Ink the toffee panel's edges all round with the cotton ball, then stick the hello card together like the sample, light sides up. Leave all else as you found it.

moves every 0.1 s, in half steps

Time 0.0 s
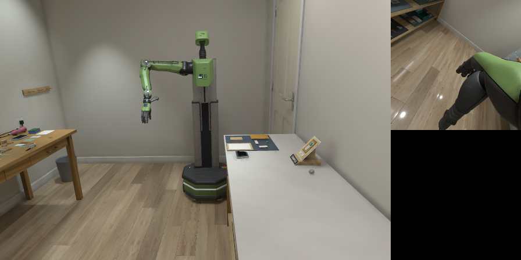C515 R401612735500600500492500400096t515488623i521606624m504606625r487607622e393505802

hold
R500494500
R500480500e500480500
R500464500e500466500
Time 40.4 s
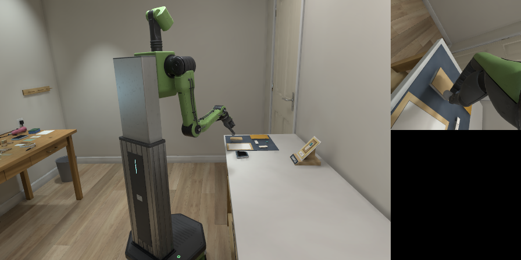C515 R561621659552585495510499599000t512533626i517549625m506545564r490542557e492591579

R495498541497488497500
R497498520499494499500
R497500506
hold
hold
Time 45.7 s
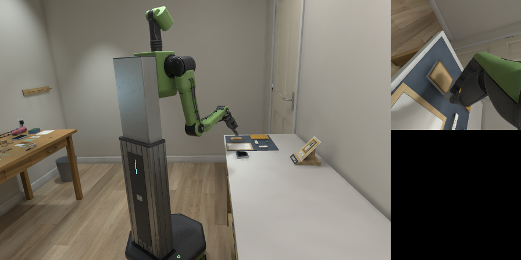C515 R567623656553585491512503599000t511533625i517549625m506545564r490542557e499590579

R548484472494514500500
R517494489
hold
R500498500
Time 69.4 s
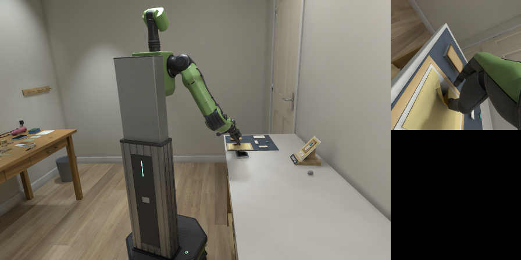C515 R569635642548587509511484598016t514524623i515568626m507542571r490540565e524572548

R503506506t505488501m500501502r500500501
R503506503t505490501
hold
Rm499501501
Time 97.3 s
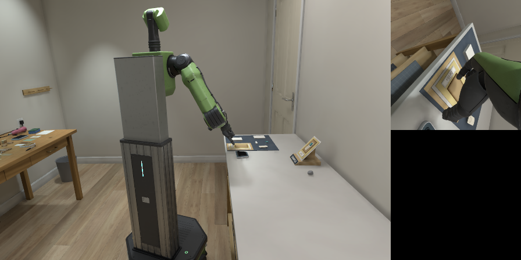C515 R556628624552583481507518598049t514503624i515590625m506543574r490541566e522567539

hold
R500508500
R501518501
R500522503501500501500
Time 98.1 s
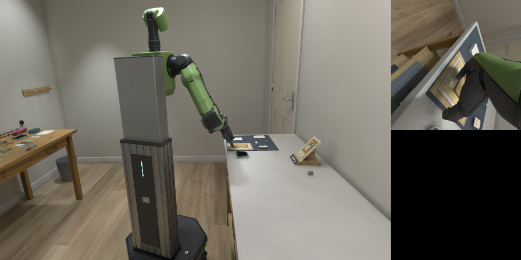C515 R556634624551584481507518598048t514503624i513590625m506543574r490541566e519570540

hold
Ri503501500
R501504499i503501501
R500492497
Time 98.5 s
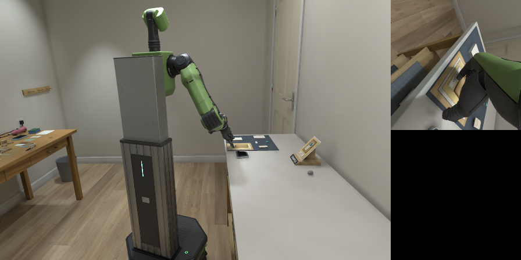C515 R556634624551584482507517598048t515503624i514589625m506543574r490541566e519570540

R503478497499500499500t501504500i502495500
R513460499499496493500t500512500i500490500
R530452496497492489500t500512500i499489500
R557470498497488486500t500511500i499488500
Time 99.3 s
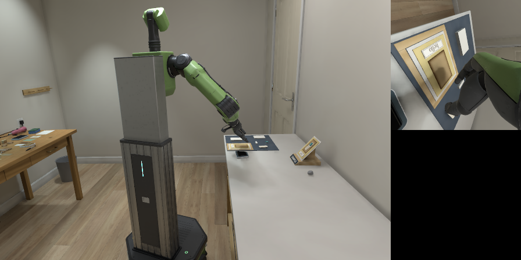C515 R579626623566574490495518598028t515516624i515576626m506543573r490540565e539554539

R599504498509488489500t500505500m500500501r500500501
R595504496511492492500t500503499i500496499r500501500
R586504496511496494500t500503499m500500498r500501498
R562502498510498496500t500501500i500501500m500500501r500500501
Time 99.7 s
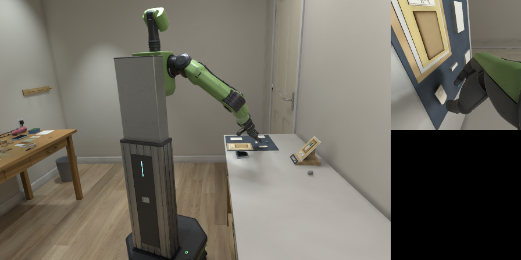C515 R600627623571571500490511599021t515521624i515571625m506543573r490541565e546549542

R537502500509500497500m500500501r500500501
R518500502
hold
hold
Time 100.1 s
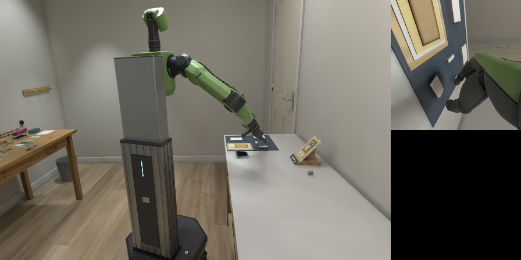C515 R605627623571570502490507599022t515521624i515573625m506543574r490541566e547550544

hold
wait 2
R499500501
hold
hold
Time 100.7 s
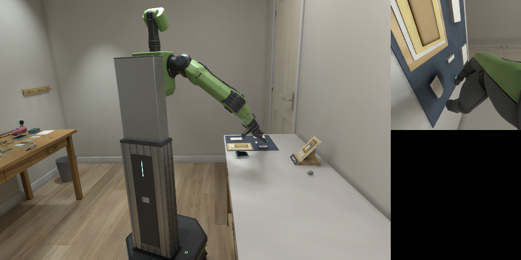C515 R605627623571570502490507599022t515521624i515573625m506543574r490541566e546550544

R500510500504500501500
R500520500510500504500
R499530499513500504500
R500536497513500504500
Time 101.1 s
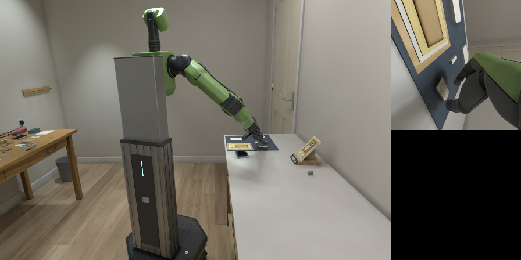C515 R605632623569572507490500599022t515521624i515573625m506543574r490541566e544554544

R499534499510500501500
R499526501504500499500
R499514501
hold
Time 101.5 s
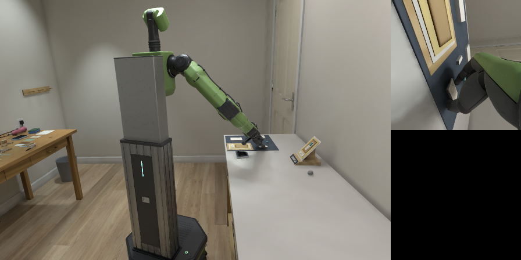C515 R605637623570571509490497599022t515521624i515573625m506543574r490541566e540560547

hold
Rt500504500i500496500
Rt500505500i500495500
R500500500i500495500
Rt500504500i499495500
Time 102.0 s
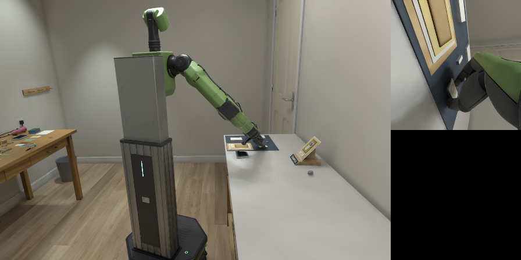C515 R605637623570571509490497599016t515525624i515569626m506543574r490541566e540560547

Rt500503500i500495500
Rt500504500
Rt501501500i501497499m500500499r500500499
Rm500500498r500500498
Rt501504499i500495499m500500497r500500497
R500498500i500496499
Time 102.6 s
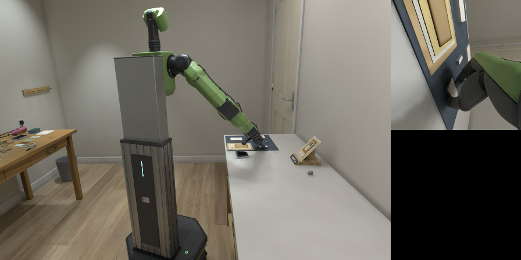C515 R605637623570571509490497599013t515527624i516565625m506543573r490541565e540560547

Rm500500498
R500496500
hold
hold
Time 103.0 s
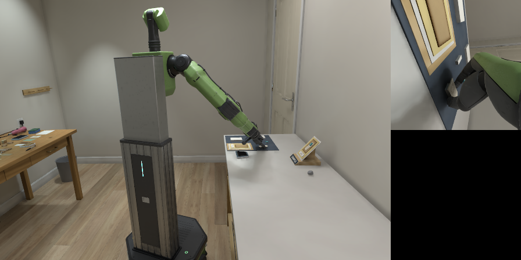C515 R605636623569571509490497599012t515527624i515565625m506543571r490541563e540559546

R500498500
R500496500
R500494500
R500484500501500504500
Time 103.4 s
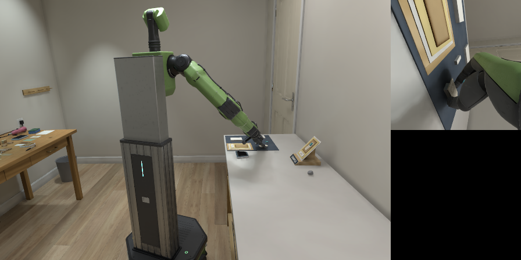C515 R605635623569572509490497599012t515527624i515565625m506543571r490541563e541558546

R499470499501502507500
R489452503497502511500
R474444508494506514500
R449464519496514513500
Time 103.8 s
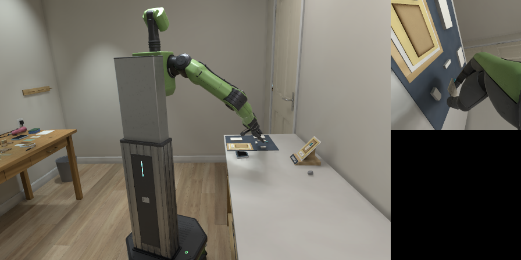C515 R602626623564577506492498600012t515527624i515565625m506543571r490541563e548547543

R428490526497522511500
R422502526500528511500
R428504524501530513500
R432504522503530514500
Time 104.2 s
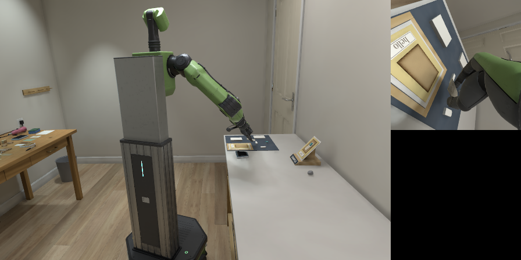C515 R584626629555583493515499599012t515527624i515565625m506543571r490541563e541555542

R436506521503530517500
R445510518501526516500
R453518515503520514500
R470524510503512511500
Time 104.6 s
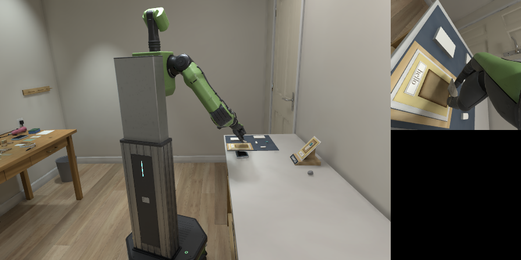C515 R573629632543589486533499595012t515527624i515565625m506543571r490541563e531567546

R487528504501506507500
R497520500
hold
hold
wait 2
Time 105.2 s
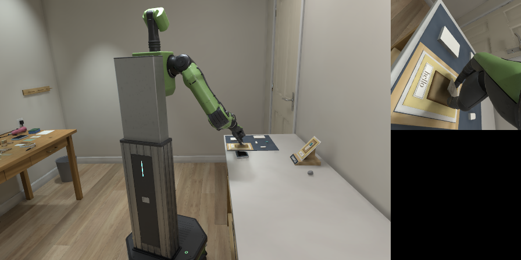C515 R572632632541590485534500594012t515527624i515565625m506543571r490541563e528570547

hold
hold
R499498499
hold
R500500500
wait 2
R500506500
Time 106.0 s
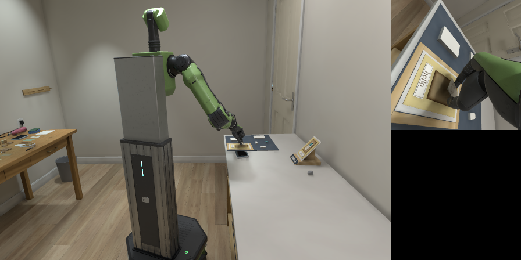C515 R572632632541590485534500594012t515527624i515565625m506543571r490541563e528570547

R500510500
R500512500
R501512501
R500508500
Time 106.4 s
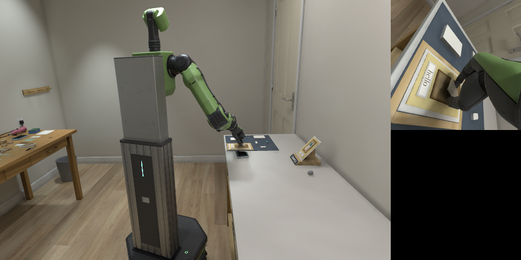C515 R572635632541590485534500594012t515527624i515565625m506543571r490541563e527571548

R500502500500500500500t500503500i500498500r500500499
Rt500501500i500499500r500500499
Rt500499500i500501500r500500501
Rt500498500i500502500r500500501
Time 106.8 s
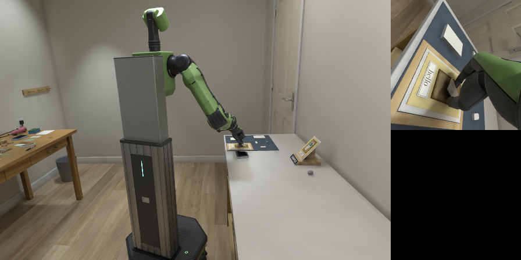C515 R572635632541590485534500594013t515527625i515566626m506543571r490541563e527571548

Rt500497500i500503500
Rt500496500i500504500
Rt500497500i500504500
Ri500503500
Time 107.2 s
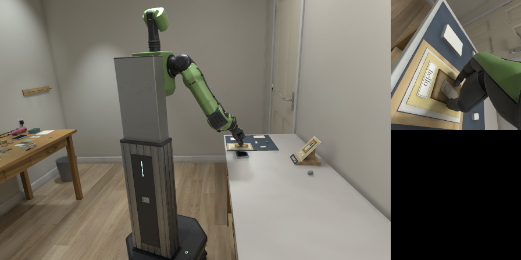C515 R572635632541590485534500594019t515523625i515569625m506543571r490541563e527571548

Ri500501500
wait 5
R500498500
R499488501
R497478500499500499500m500500501r500500501
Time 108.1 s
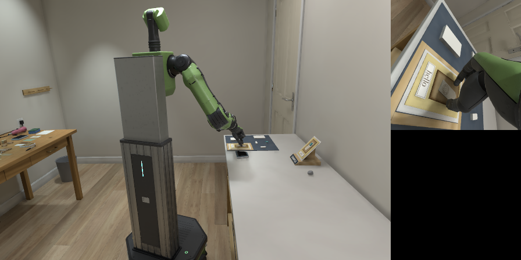C515 R572633632541590485534500594020t515522625i515570625m506543571r490541563e527570548

R497472497494500497500m500500502r500500502
R496474496487500496500i499501500m500500502
R493484490479500496500m500500502
R490494487475500497500i500501500m500500502r500500501
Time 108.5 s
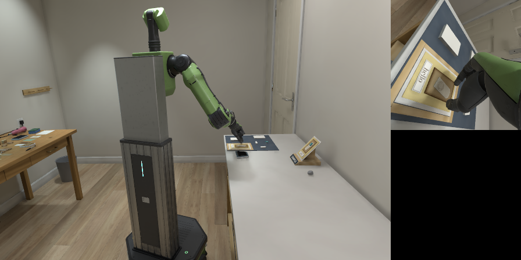C515 R571629630544586475534510594020t515522625i515571625m506543573r490541565e528570548

R490498487473498498500
R492498489475498500500
R493498490482498501500
R494498494489500500500
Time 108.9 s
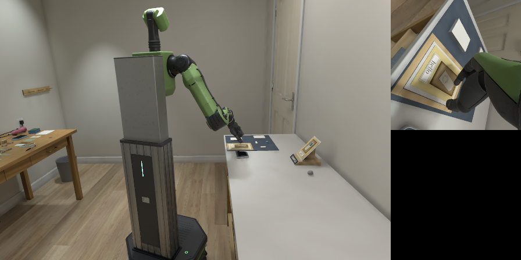C515 R570628628545581463533524591020t515522625i515572625m506543574r490541566e526574552

R499500499494500500500
R500500500
hold
hold
R509502497499500499500
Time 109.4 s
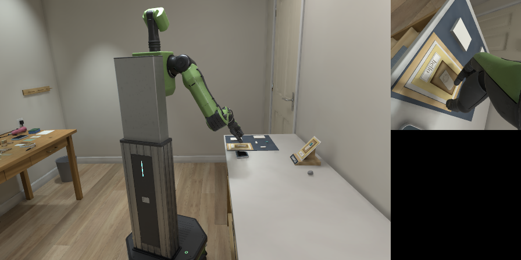C515 R569628627545580461533526591020t515522625i515572625m506543574r490541566e525574553

R521506493499500496500
R534510489499498496500
R543514486499498493500
R534516489499498496500
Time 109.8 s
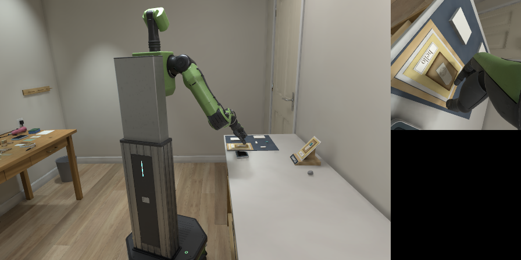C515 R575630625547579460533526591020t515522625i515572625m506543574r490541566e528572552

R518518493
R507516499
R500516500501500501500
R494510503501502501500
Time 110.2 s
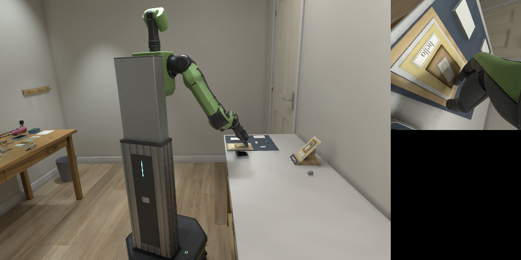C515 R579634624548578461532526591020t515522625i515571625m506543574r490541566e528573553

R491504503500502503500
R489504503
R489504503500500503500
R490504501
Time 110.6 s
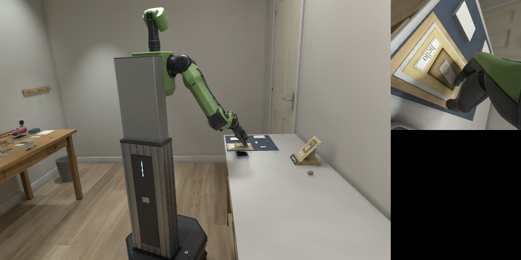C515 R577634625547579461533526591020t515522625i515571625m506543574r490541566e527573553

R494502500
R500496497499500499500
R501488499
R486478506500500500500
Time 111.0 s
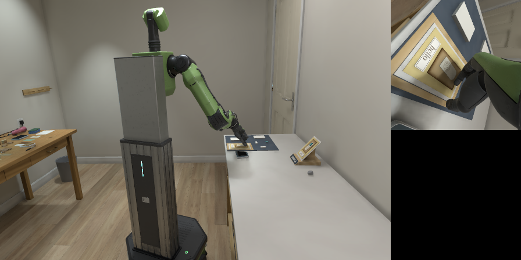C515 R577633625547579460533526591020t515522625i515572625m506543574r490541566e528573553

R467472510500500503500
R463478511501502504500
R470488510501502504500
R483494506
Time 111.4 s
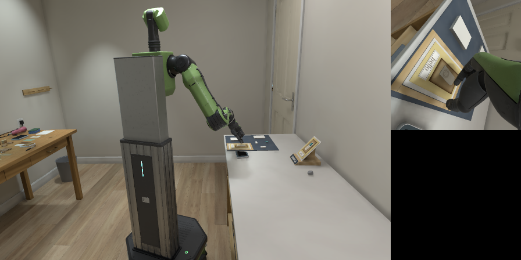C515 R570628627545580461533526591020t515522625i515572625m506543574r490541566e526574553

hold
hold
hold
hold
R500502506504498499500
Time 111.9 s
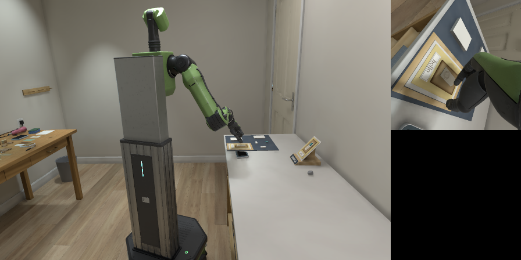C515 R569628627545580461533526591020t515522625i515572625m506543574r490541566e525574553

R503502514507494499500
R503504523514488497500
R504504530518484496500
R507504533521482496500
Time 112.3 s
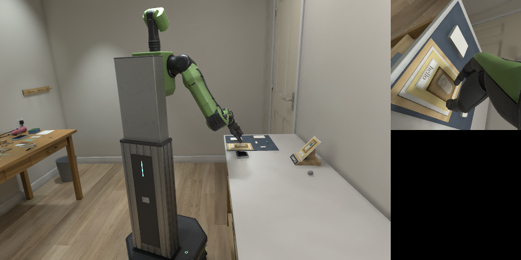C515 R570629631548582470527519594020t515522625i515572625m506543574r490541566e525574552

R510506535523482494500
R508506534524484496500
R508506534524484496500
R507506533523486497500
